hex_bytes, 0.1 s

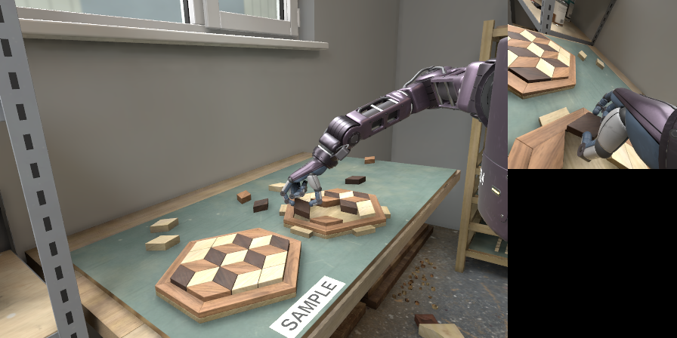R 97 303 750, -5 98 -18, -98 -1 20, 21, tips 14 16 91, 14 61 92, 5 37 56, -8 35 49, -18 34 45. Base. Camera 359, -1 26 97, 100 5 0

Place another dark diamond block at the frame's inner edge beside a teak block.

7FD7FC815807865803EED800800800800800800800800800800800800800800800800800800
